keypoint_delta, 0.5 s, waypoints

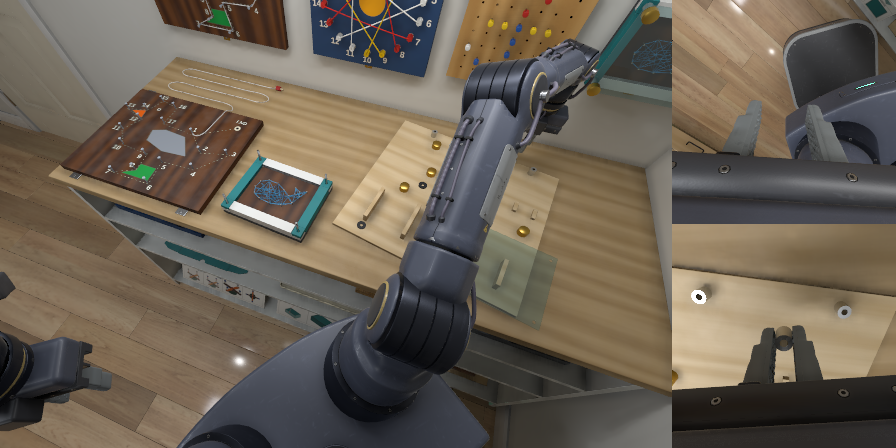R 459 600 604, 0 100 0, 95 0 -32, 15. L -328 467 42, 0 100 0, 96 0 28, 40. Base. Head -36 58. Camera 689, 0 85 53, 100 0 0

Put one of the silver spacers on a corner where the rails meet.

R312487472506500497495500501 L499500500501500501501500501 B500500500 E500500
